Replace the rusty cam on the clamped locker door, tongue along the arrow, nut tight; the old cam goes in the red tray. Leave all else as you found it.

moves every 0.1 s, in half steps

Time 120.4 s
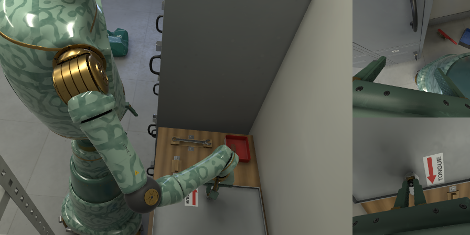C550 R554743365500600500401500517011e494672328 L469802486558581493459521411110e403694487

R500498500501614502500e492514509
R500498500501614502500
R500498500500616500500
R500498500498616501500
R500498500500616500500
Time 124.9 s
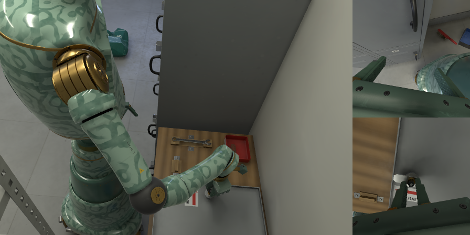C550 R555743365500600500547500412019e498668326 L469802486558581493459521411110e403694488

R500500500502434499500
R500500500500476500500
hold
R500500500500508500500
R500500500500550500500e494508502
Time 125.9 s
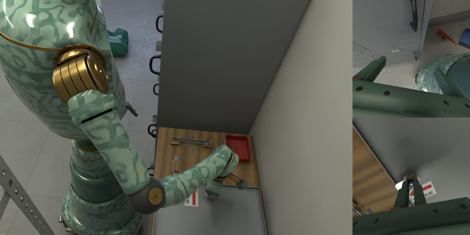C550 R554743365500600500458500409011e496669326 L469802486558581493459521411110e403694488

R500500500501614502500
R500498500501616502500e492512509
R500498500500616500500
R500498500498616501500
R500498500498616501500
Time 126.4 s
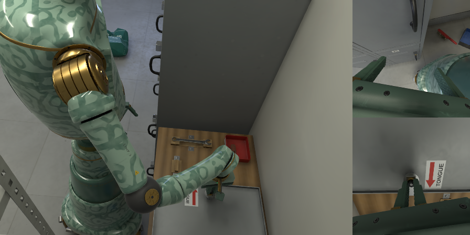C550 R554743365500600500401500485011e494672328 L469802486558581493459522411110e403694487

R500498500500614500500
R501498502500614500500
R501498502500616500500
R501498502500616500500
R501498502500614500500e492516512
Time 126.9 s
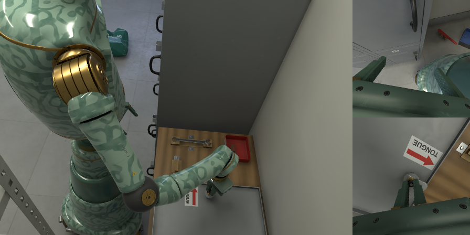C550 R554743365500600500450500587011e493674329 L469802486558581493459521411110e403694487

R501498502501614502500
R501498502501614502500
R503498500500614500500
R503498500500616500500
R503498500500616500500
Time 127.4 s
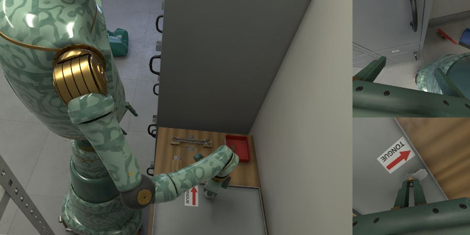C550 R554743365500600500554500584011e491678333 L469802486558581493459521411110e403694488

R503498500500614500500
R503498500500614500500e489518520
R503498500500608500500
R503498500500566500500
R503498500500524500500
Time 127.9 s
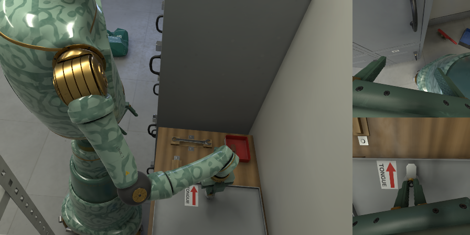C550 R554743365500600500599500517011e488682337 L469802486558581493459521411110e403694488

hold
hold
R503498500499498498510
R503498500499498498508
R500498500500490500500
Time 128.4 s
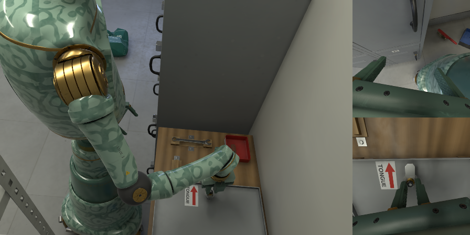C550 R555743365500600500599500516019e488682337 L469802486558581493459521411110e403694488

R498500501500450500500
R498500501500408500500
R500500500500388500500
R500498500500386500500
R500500500501386502500
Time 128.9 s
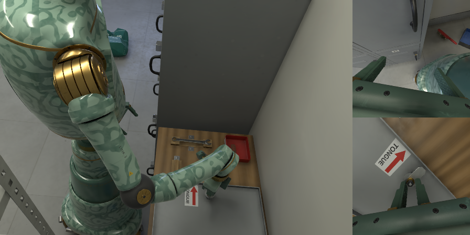C550 R555743365500600500549500587019e490678333 L469802486558581493459521411110e403694488

R499500498500386500500
R497500500500384500500
R500498500500384500500
R500498500500386500500
R500500500500386500500e505492493
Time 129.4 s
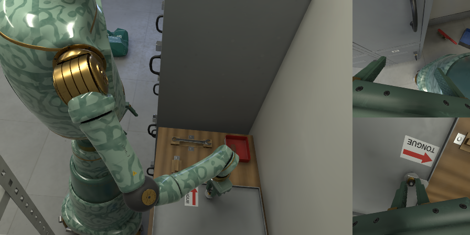C550 R555743365500600500445500583019e493674330 L469802486558581493459521411110e403694488

R498500501501386502500
R499500498501386502500
R499498498502386499500
R500498500502384499500
R500500500500384500500
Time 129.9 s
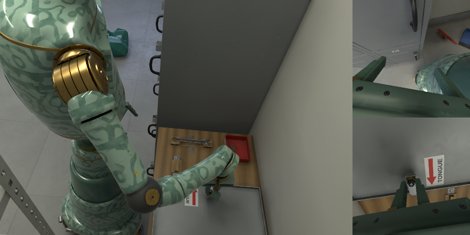C550 R554743365500600500400500500019e495672328 L469802486558581493459521411110e403694488

R500500500500386500500
R500500500502386499500
R500498500502384499500e500496497
R497498500500384500500
R498500501500386500500
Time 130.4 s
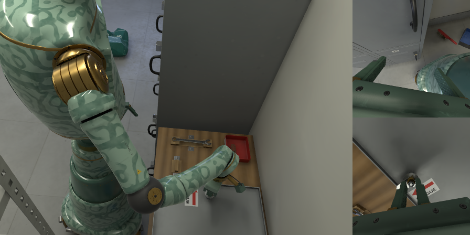C550 R554743365500600500463500407019e496670327 L469802486558581493459522411110e403693487

R500500500502386499500
R500500500502384499500
R500498500502384499500
R500500500500394500480
R500500500500434500500
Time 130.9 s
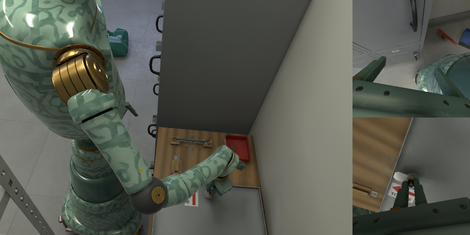C550 R554743365500600500560500420012e498667326 L469802486558581493459521411110e403694487

hold
hold
R500498500500508500500
R500498500500544500500
R500498500500584500500
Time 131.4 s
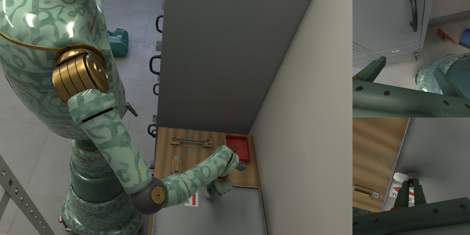C550 R554743365500600500552500414011e498667326 L469802486558581493459521411110e403694487

R500498500500602500500
R500498500500604500500e494512505
R500498500498604501500
R500498500498604501500
R500498500498606501500
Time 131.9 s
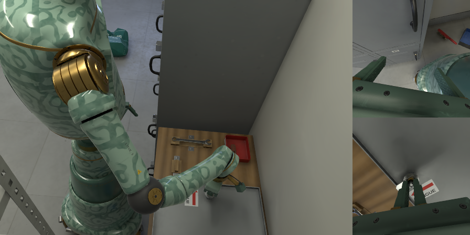C550 R554743365500600500449500414011e496669326 L469802486558581493459521411110e403694488

R500498500498606501500
R500498500500604500500
R500498500498604501500
R500498500498604501500e492512509
R500498500500606500500
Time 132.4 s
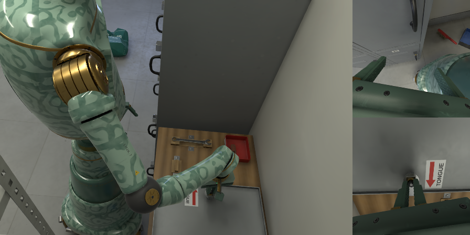C550 R554743365500600500400500496011e495672328 L469802486558581493459522411110e403694488

R500498500500606500500
R500498500498606501500
R501498502498606501500
R501498502500596500500
R501498502500560500500
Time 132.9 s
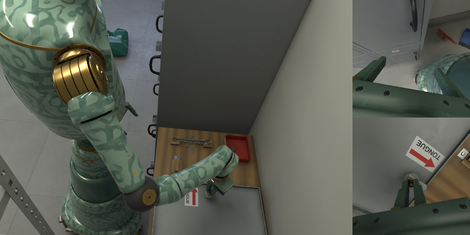C550 R554743365500600500433500574011e493674329 L469802486558581493459521411110e403694488

R500498500500524500500
hold
hold
R501498502500502500511
hold
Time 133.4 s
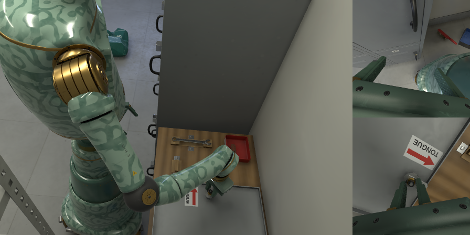C550 R555743365500600500440500580022e493674330 L469802486558581493459521411110e403694488

hold
hold
hold
R497490500500498500500
R497482505502494499512
R494476521500476494500
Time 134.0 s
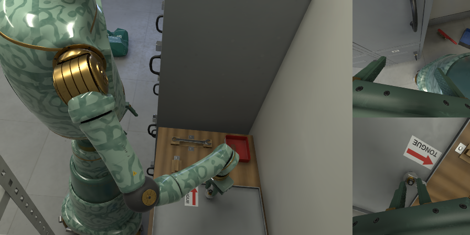C550 R554741366500600500439500579034e493674329 L469802486558581493459521411110e403694488

R487474540498456491500
R480480562495434486500
R479488579493416482500
R476494588489408481500
R474494589484404479500e502520530
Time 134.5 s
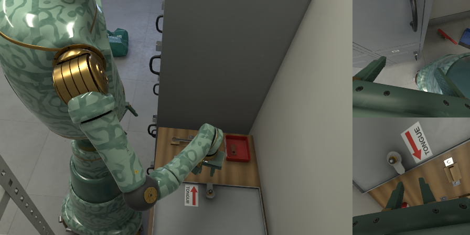C550 R550737383515599498404515525034e493675331 L469802486558581493459521411110e403694488

R474496589480406480500
R476496588477408480500
R477504586472408477500
R477516586468410475500
R479526585464416471500
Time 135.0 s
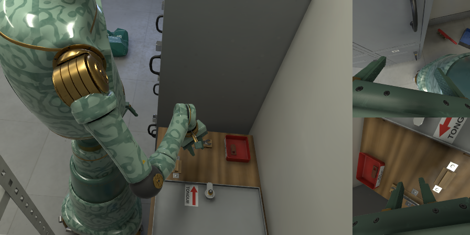C550 R543738407537593497426527438034e496680343 L469802486558581493459521411110e403694488

R480532584458418467500
R479532579455424467500
R481530572457434472500
R486522554465452478500
R491514535477470486500
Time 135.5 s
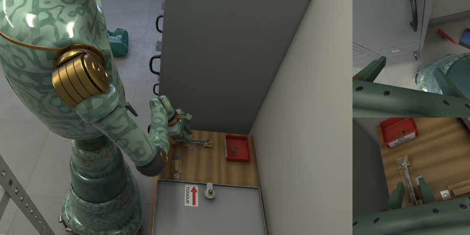C550 R538746428563577495486505401034e498684361 L469802486558581493459521411110e403694488

R495508515489486494500
hold
R500500500
hold
R500500500
R507510499
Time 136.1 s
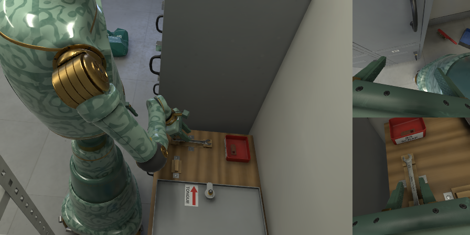C550 R538747430565575495493500400034e498684364 L469802486558581493459521411110e403694488

R514522498
R520532499
R524536497
R520526499
R510514499
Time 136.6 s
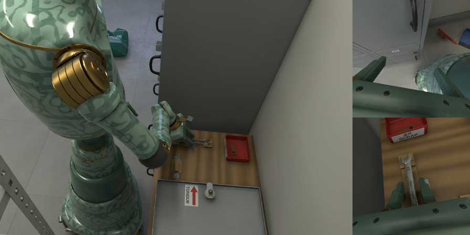C550 R543755429566575495492500400034e500684367 L469802486558581493459521411110e403694488

hold
hold
R500500500500500500465
hold
hold
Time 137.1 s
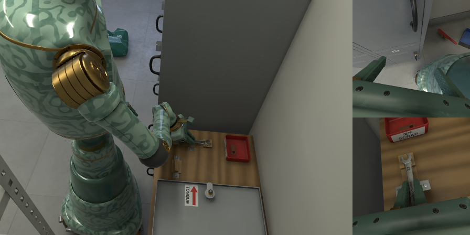C550 R543756429566575495492500400012e500683367 L469802486558581493459521411110e403694488

hold
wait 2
R500488500
R500474497
R498458486500498500500
R495446467500494500500e515482444
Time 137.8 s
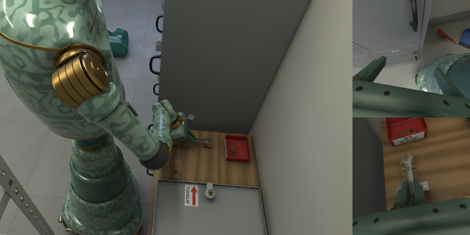C550 R543750428565576496493500400012e501683363 L469802486558581493459521411110e403694488

R494442439500488503500
R493448416500484503500
R491462399500482503500
R489476390498480501500
R489490387500480500500
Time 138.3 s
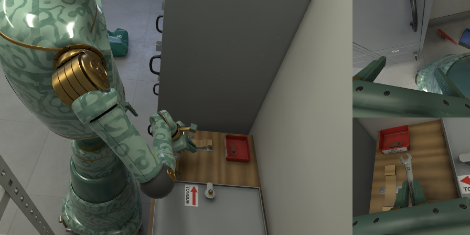C550 R541738405564577506509500400012e503670335 L469802486558581493459521411110e403694488

R489500384500480500500
R489504384500478500500
R488506386500478500500
R488506386500478500500
R488506389502480499500
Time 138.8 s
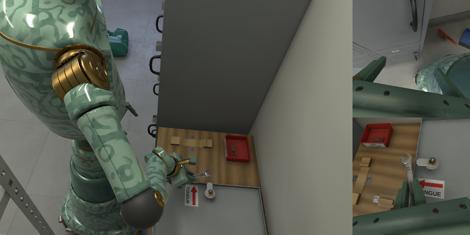C550 R538739377562576517527500404012e494650310 L469802486558581493459521411110e403694488

R490506400502482499500
R491508417502484499500
R494508447502490499500
R498506473499496498500
R499504490
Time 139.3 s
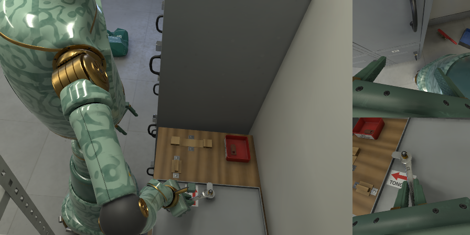C550 R536741355560576527540500408012e487641302 L469802486558581493459521411110e403694488

R500502500500500500500
hold
hold
R500498500
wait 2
R501496502
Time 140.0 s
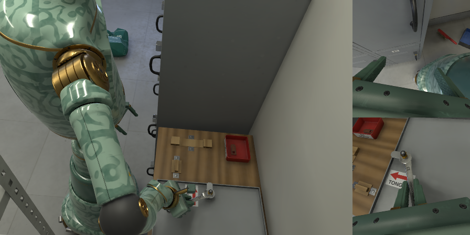C550 R536741355560576527540500409012e487641302 L469802486558581493459521411110e403694488

hold
hold
hold
R500502500
R501504502
R505504506
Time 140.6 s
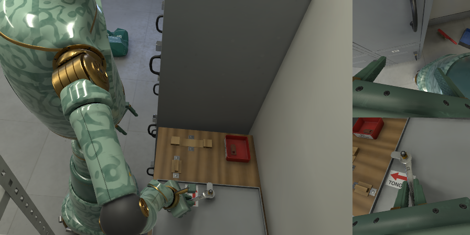C550 R537742355560576527540500409012e487641302 L469802486558581493459521411110e403694488

R508502509
R511500509498500501500
R512500511
R511500509
R509498508
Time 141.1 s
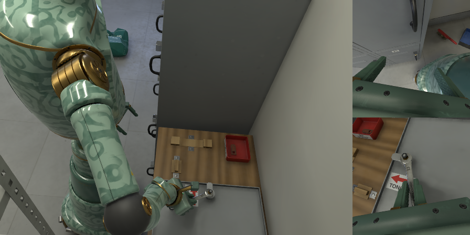C550 R539742357559576526540500408012e488642303 L469802486558581493459522411110e403694488

hold
hold
hold
hold
R498498504500506500500
R497500508500514500500
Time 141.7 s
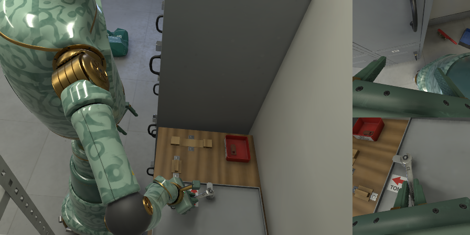C550 R540742358560576525539500408012e489643304 L469802486558581493459521411110e403694488

R496500514500524500500
R495498518500532500500
R494498521500534500500e516528521
R496498522502536499500
R498498523503536500500
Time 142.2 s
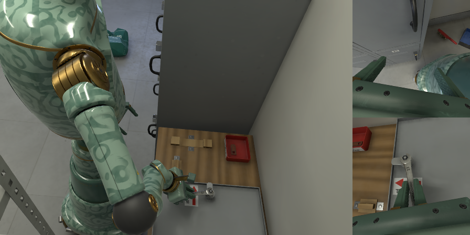C550 R538742362564576508514499401012e492650308 L469802486558581493459521411110e403694488

R500498524503538500500
R503500524503538500500
R504500526502538499500
R505500524502538499500
R508498525503538500500
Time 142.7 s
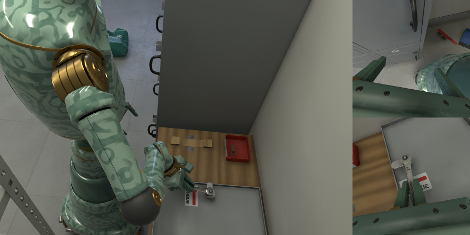C550 R538742368564576486479499402012e494662317 L469802486558581493459522411110e403694488

R511498525503538500500
R513500524502538499500
R515500524503538497500
R517498522503540497500
R520498523503540497500
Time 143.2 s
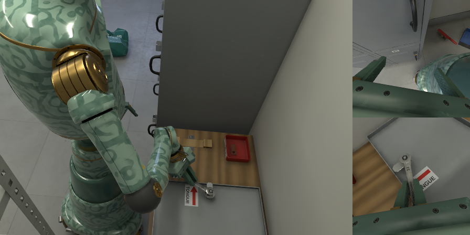C550 R540742373554576465447499415012e495673329 L469802486558581493459522411110e403694488

R521498521502540496500
R523498520502538496500e509528556
R524498519502538496500
R527498519502540496500
R530498516502540496500
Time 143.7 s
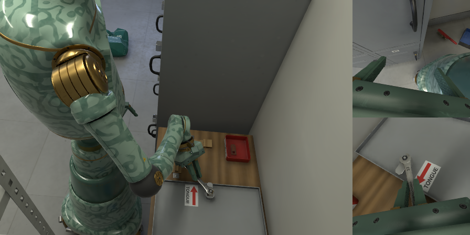C550 R543742378539576448421498438012e496681344 L469802486558581493459522411110e403694488

R530496513502540496500
R532496512502536496500
R526496509502530496500
R524496506500520494500
R518496503500512494500
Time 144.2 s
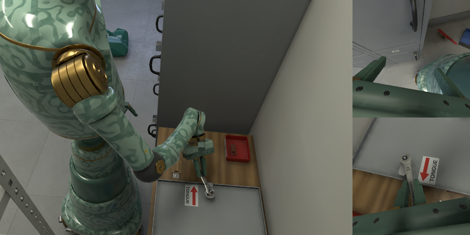C550 R547742380521576439406498465012e497684356 L469802486558581493459522411110e403694488

R515496502
hold
hold
R508496501502498496500
R503496500502492496500
